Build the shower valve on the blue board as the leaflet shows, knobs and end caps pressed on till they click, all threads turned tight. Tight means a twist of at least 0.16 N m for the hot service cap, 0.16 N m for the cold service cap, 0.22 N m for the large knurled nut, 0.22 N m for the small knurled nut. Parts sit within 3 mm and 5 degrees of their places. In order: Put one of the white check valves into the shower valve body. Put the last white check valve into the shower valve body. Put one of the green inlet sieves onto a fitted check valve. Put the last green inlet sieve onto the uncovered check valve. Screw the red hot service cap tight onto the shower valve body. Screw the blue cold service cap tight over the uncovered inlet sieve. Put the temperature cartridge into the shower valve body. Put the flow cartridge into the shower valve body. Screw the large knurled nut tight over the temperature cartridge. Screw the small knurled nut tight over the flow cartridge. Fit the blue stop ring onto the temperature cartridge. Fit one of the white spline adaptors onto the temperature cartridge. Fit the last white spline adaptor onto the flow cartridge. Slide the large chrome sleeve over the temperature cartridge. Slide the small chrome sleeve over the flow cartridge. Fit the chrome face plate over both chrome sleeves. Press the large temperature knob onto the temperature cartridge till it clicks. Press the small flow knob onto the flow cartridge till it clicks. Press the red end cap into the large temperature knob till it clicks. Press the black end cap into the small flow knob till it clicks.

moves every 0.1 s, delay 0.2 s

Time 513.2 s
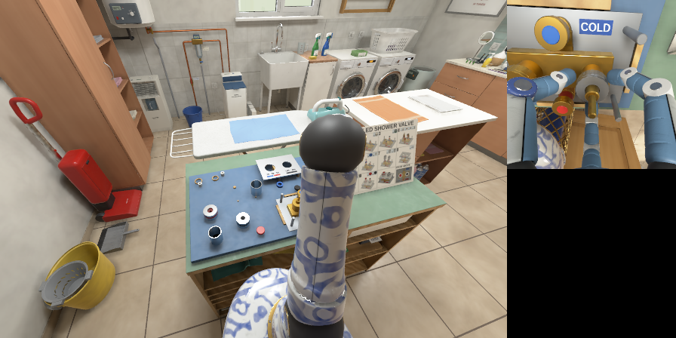C543 R564652369500600500599500489042t500471646i524515646m475515646e530545309

R500500500500443501500t500499500m499500500
R500500500500443500500
R500500500500442500500
R500500500500442500500
R501500500500442500500
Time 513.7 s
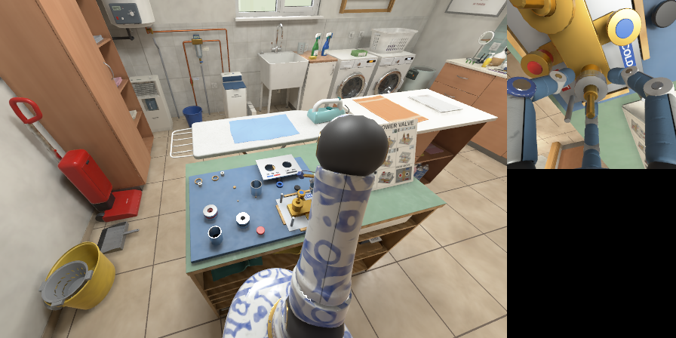C543 R564652369500600500553500585045t500469646i526515646m474515646e536544307

R500499500500442500500
R500499500500442500500
R500500500499442500500
R500500500499442500500
R500500500500443501500
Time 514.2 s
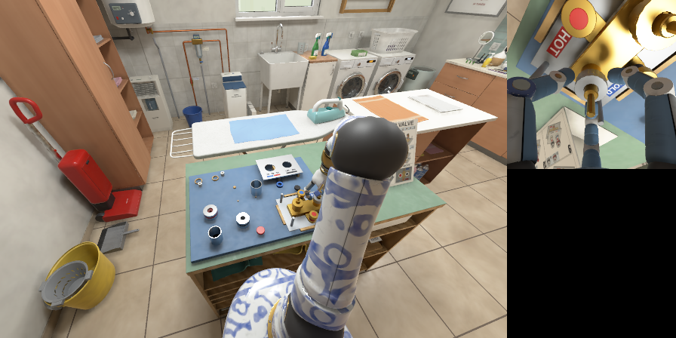C543 R564652369500600501446500584045t500469646i526515646m474515646e541543305

R500500499500442501500
R500500499500442500500
R500500500500442500500t500502500i498499500m502499500
R500500500500443500500t500504500i496498500m504498500
R500500500500446500500t500504500
